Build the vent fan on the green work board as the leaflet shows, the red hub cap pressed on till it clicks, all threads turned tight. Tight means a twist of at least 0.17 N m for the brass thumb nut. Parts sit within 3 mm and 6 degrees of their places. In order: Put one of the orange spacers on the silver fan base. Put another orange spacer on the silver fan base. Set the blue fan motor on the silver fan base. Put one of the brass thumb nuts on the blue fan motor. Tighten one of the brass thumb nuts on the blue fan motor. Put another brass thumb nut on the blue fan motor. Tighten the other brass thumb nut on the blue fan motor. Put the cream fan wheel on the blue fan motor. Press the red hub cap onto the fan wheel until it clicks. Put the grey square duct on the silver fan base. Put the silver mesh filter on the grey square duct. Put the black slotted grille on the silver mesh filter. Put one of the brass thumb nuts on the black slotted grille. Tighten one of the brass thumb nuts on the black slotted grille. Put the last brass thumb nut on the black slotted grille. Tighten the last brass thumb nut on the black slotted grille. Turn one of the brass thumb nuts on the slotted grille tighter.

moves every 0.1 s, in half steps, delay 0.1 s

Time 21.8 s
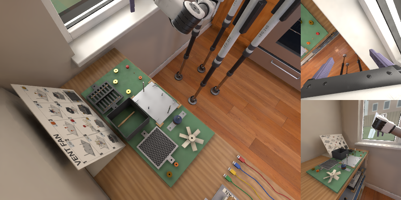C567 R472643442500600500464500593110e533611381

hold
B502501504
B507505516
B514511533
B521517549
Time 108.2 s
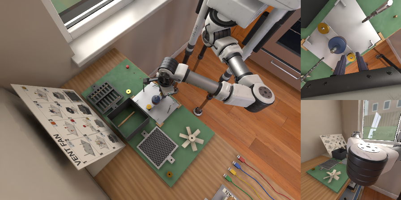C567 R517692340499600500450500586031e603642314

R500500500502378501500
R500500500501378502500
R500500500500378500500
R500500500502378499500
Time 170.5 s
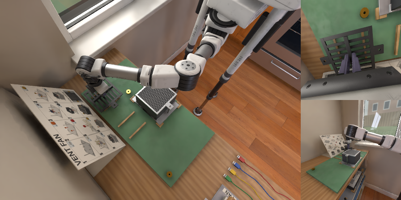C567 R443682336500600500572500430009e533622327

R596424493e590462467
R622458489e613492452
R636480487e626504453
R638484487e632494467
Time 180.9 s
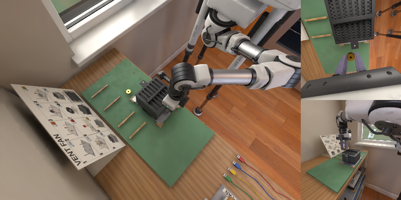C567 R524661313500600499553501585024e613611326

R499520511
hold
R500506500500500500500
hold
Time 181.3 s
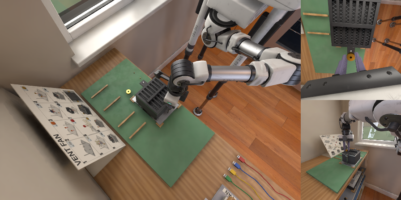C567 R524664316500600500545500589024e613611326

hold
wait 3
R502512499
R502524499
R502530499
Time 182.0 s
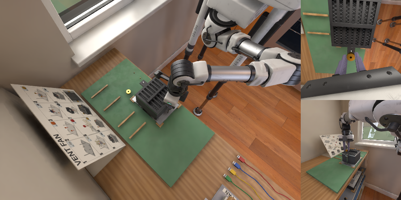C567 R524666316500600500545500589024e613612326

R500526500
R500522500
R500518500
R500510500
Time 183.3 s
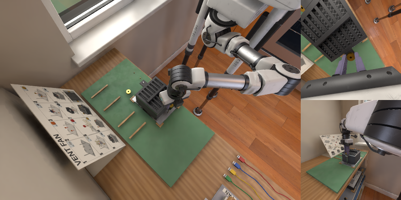C567 R524671316500600500598500518024e613624321

R499504498498622501500
R499504498498622501500e501512498
R499504498498622501500
R499504498498624499500e503492503
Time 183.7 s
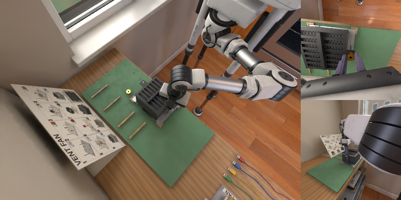C567 R523671316499600499580500439024e612628320

R499504498499624498500e500498500
R499504498499622498500e499504498
R499504498500622500500e502504499
R500504500498622501500
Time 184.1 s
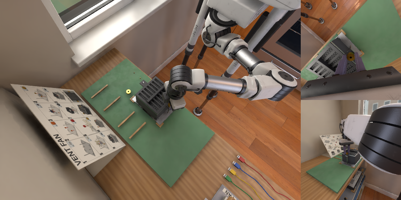C567 R523671316499600500508500400024e612628320

R500504500498622501500e503494503
R500504500498622501500e500502500
R502504499500622500500e500502500
R501502498499624498500e500498500
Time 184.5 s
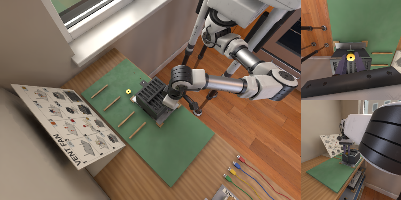C567 R523671316499600500431499427024e613629320

R502502499498624499500
R502502499498622501500e501496502
R501502498500622500500e500500500
R501502498500622500500e501494502
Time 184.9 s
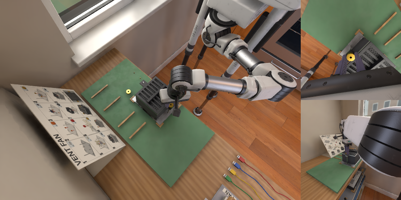C567 R523671316499600501401499514024e613628320

R501502498498622499500e500498500
R501502498498622501500e500500500
R501502498498622501500e501494502
R501502498499614498500
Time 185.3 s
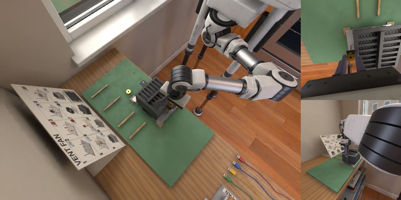C567 R524671316499600501436499576024e613628320

R501502498498576499500
hold
R501502498500506500500
hold
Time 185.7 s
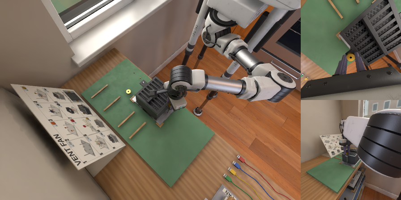C567 R524671316500600500465500593024e612630319

hold
R501498498
R501496498
hold
R501494498
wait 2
R501494498498498501510
R501494498498498501508
hold
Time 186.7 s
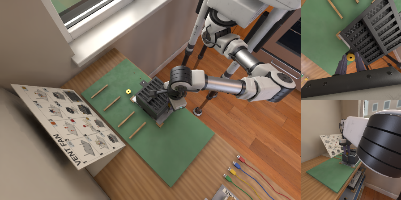C567 R524671316500600500465500594024e612629319

R501494498500500500500
R500498500
hold
R500502500500474500500
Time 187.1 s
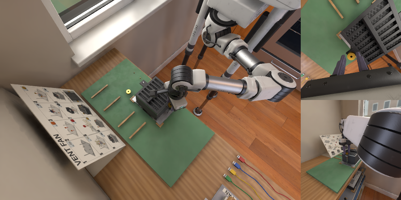C567 R524671316500600500465500594032e612629319

R500500500500430500500e505470511
R500500500500394500500
R500498500500380500500
R500500500500378500500
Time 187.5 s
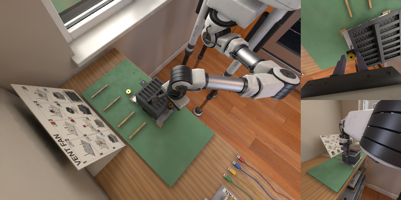C567 R524671316500600500423500564032e613623322

R498500501502378501500
R498500501502378501500e502482508
R500500500501378502500e504490505
R500500500500378500500e501506498
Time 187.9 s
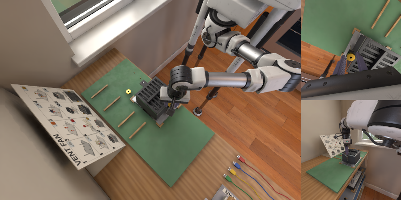C567 R523671316499600501401499485032e614618324

R500500500500378500500e501496502
R500500500502378501500e499508498
R500500500500378500500e501496502
R500502500500378500500e501506498
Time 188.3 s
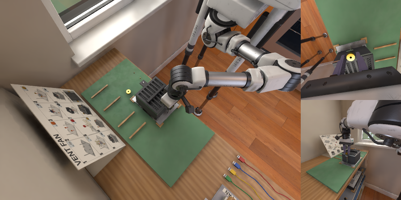C567 R524671316499600500445500416032e614618324

R500500500500378500500e501494502
R500502500501378502500e501506498
R499500498501376502500e501496502
R500502500502378501500e497508497
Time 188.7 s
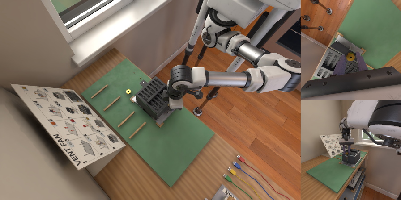C567 R524671316499600499526500404032e614618323

R500500500502378499500e501496502
R500500500500378500500e497506497
R500500500500378500500
R500500500500378500500e499502498
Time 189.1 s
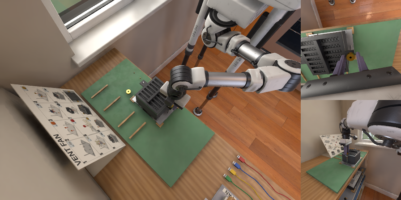C567 R523671316499600499590500456032e613618324

R500500500500378500500e498494501
R498502501501378502500e496510495
R500500500502378499500e498496501
R500500500502378499500e497506497
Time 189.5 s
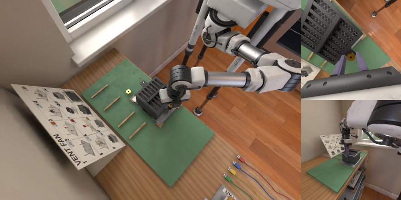C567 R523671316500600499593501538032e613618323

R500500500500378500500e499494502
R500502500500402500469
R500500500500448500500
hold
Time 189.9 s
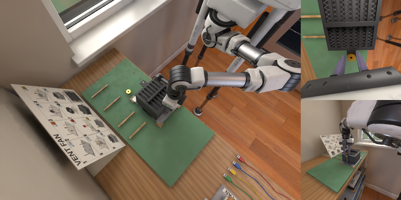C567 R523672316500600500543500590032e613615324

hold
R502500499500500500500
hold
R499500498500526500500
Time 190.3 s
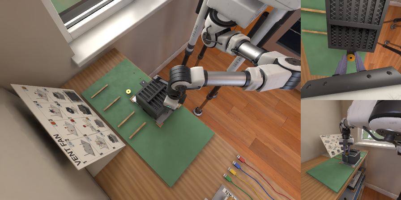C567 R523671316500600500541500591024e613615324

R499500498500572500500
R499500498498608501500
R499500498498622501500e498552480
R499500498498626501500
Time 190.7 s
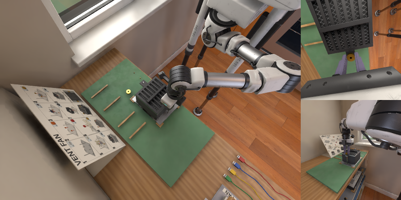C567 R523672316500600500580500559023e613622321

R499500498500626500500
R499500498500626500500e501516496
R499500498498626501500e502508499
R499500498498624501500e502500501
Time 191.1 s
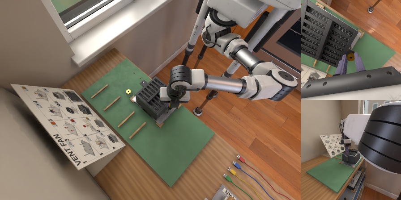C567 R523672316500600500597500477022e612627320

R499500498498624501500e502500501
R499500498498624501500
R499500498498626501500e502498501
R499500498498624501500
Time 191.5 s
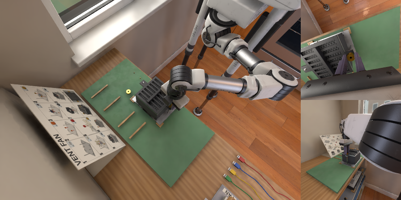C567 R523672316499600500546500411022e612629320

R499500498498624501500e503492503
R499500498498624501500e501496502
R499500498498624501500
R499500498498624501500e500500500
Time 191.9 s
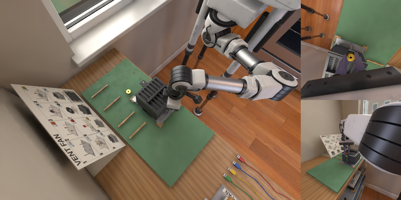C567 R523672316499600500463500407022e612629319

R499500498498626501500
R499500498498626501500e501488504
R499500498498624501500e502496501
R499502498498624501500e503490503
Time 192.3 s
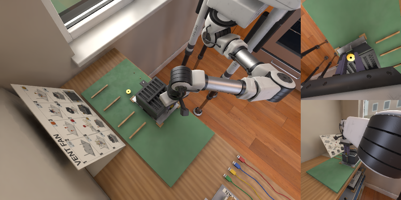C567 R523672316499600501405500468022e612628320

R499502498498624501500e502496501
R499502498498624501500e500500500
R499502498498624501500e501494502
R499502498498624501500
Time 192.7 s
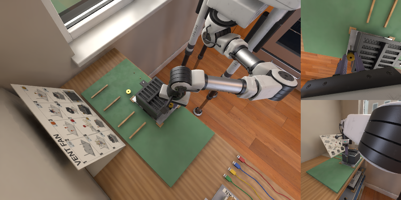C567 R523672316500600501414500551022e612628319

R499502498498624501500
R499502498498600501510
R499502498498554501509
hold
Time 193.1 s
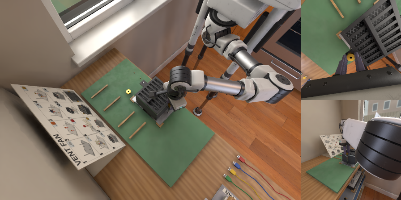C567 R523672316500600500472500596022e611633318

hold
hold
hold
hold
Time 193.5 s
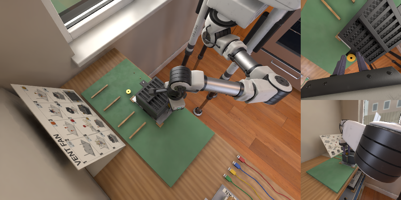C567 R523672316500600500474500597031e611633318

hold
R500500500501454502500e506482507
R500500500502406501500
R500498500502380499500
R498498501500378500500
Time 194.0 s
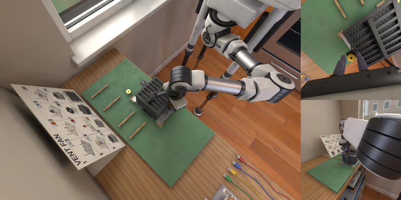C567 R523672316500600501438499579031e612628320

R498500501500378500500
R501500502501378502500e506452519
R500500500501378502500
R500500500501378502500e505480509
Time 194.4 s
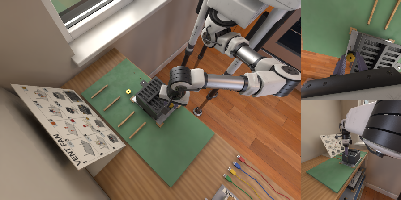C567 R523672316499600500400499506031e613618323

R500500500501378502500e504492505
R500500500502378501500e501508498
R500500500502378499500e501496502
R500500500500378500500e499508496
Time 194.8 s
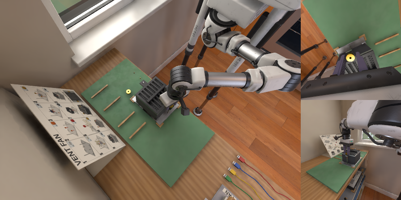C567 R523672316499600500429499429031e613618323

R500500500500378500500
R500500500501378502500e501506498
R500500500501378502500e501496502
R500500500501378502500e501512496
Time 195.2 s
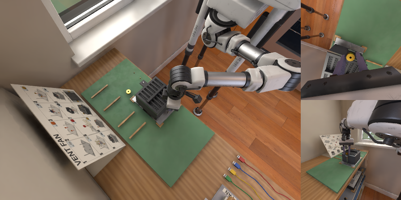C567 R523672316499600499506499400031e613618323

R500500500500378500500e498496501
R500500500500378500500e498500499
R500500500500378500500e501494502
R500500500501378502500e499504498
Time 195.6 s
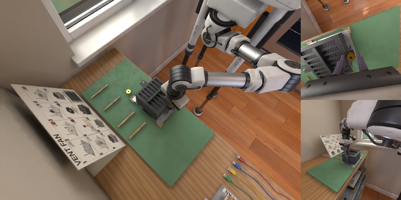C567 R523672316500600499579499438031e613618323

R500500500502378501500e500498500
R501500502502378499500e497504497
R500500500500378500500e498500501
R500500500500378500500e499504498
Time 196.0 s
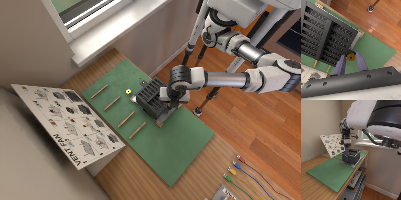C567 R523672316500600500598500518031e613618323

R500500500500378500500e500498500
R501500502500386500469
R500500500500424500500
hold
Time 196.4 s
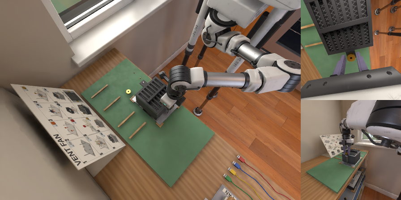C567 R523672316501600499555500583031e613615324

hold
R500500500500500500500
hold
R500500500500508500500
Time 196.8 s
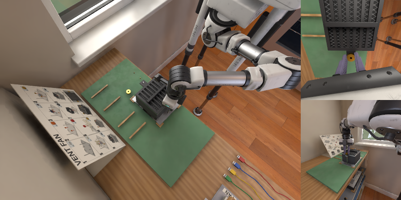C567 R523672316500600500550500587022e613615324

R500500500500548500500
R500500500500590500500e499542484
R500500500500616500500
R500500500500622500500
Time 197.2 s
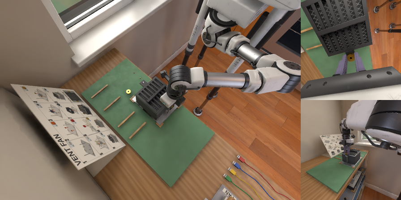C567 R523672316500600499586500551022e613621322

R499500498500622500500
R499500498500622500500
R499500498498622501500e499512496
R499500498498622501500
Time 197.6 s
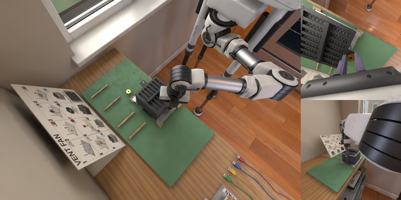C567 R523672316500600500595500469022e612628320

R498502499498622501500e500500500
R498502499498624499500e498496501
R498502499498624501500
R498502499498622501500e501498502
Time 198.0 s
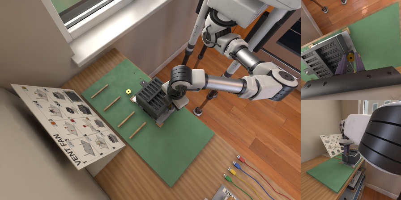C567 R524672316499600499540500408022e612629319

R498502499498622501500e501496502
R498502501498622501500e499492502
R498502501498624501500e500500500
R498502501498624501500
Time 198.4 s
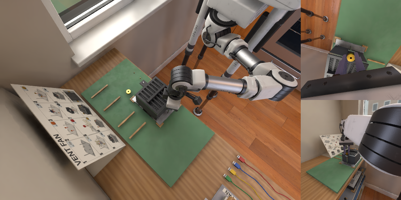C567 R524672316499600500458500409022e613628320

R496502501498622501500e498496501
R496502501498622501500
R498502501498622501500e501488504
R499502502500624500500e501494502
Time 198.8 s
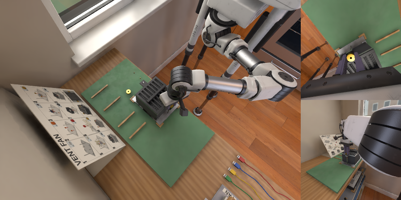C567 R523672316499600500404499472022e612629319

R499502502500624500500
R499502502500624500500e498502499
R499502502500622500500
R499502502498622501500e501486504
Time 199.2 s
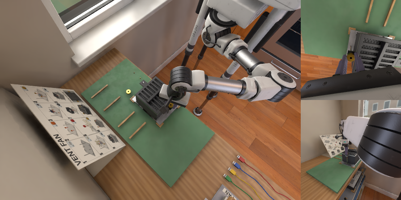C567 R523672316499600501416499554022e612629319

R501502502498622501500e496496501
R501502502498616499510
R501502502499576498509
R501502502500532500500
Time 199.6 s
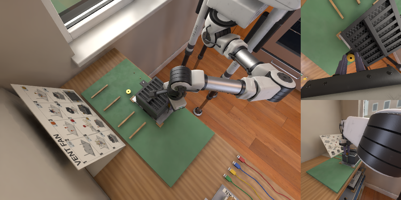C567 R523672316500600500474500596030e612630319

hold
hold
hold
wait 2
R500500500500454500500
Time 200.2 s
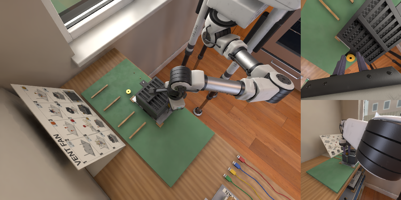C567 R523672316500600500476500597031e612631319

R500500500502406499500
R500498500502380499500e506454515
R499498498502378499500
R500500500502378499500
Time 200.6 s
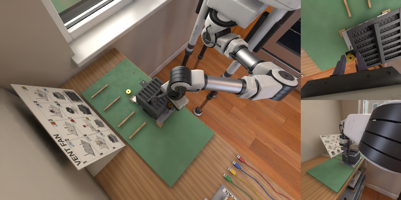C567 R523672316500600501424499565031e613623321

R500500500502378501500
R500500500502378501500e505478511
R500498500502378499500e506488507
R500500500502378499500e502504499
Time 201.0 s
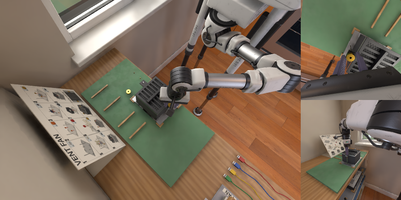C567 R523672316499600501401499487031e614618323

R499500498500378500500e502498501
R500500500501378502500e502506499
R500500500502378501500e503498503
R500500500502378501500e502506499
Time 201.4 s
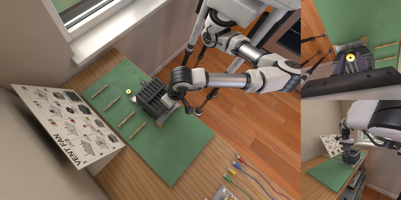C567 R523672316498600500444499417031e614619324

R499500498502378499500e498496501
R500500500502378499500e500498500
R500500500502378499500e501494502
R500500500502378499500e500498500
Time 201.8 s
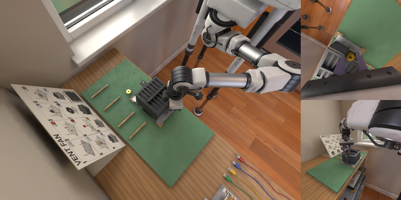C567 R523672316498600500525501403031e614618324

R500500500502378499500e500498500
R500500500500378500500e500500500
R502500499500378500500e500500500
R500498500502378499500e498500499
